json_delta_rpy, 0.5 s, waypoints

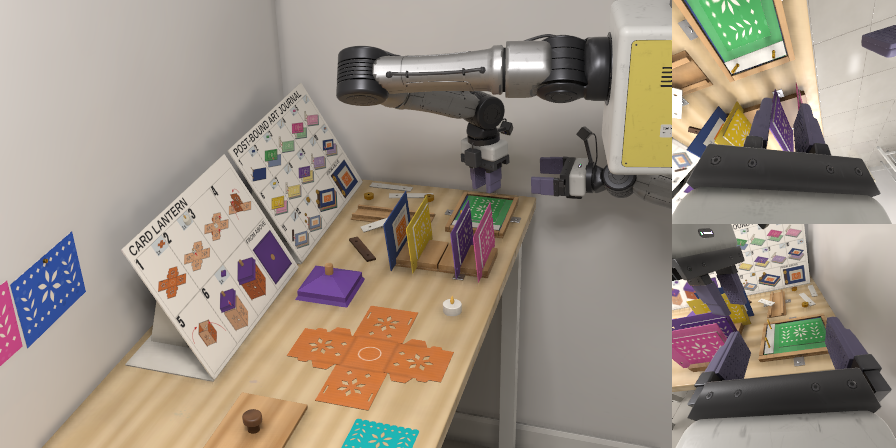R 324 250 950, 21 97 -6, 98 -21 0, 94. L 251 372 964, -3 -7 -100, -63 -77 7, 30. Base. Camera -1720 342 1937, 86 16 -47, 15 -99 -6

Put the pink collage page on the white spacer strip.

{"right": {"position": {"x": -0.2, "y": 0.2, "z": 0.0}}, "left": {"position": {"x": -20.8, "y": -8.6, "z": 7.9}, "rotation": {"roll": -0.7, "pitch": 2.1, "yaw": 26.5}}}
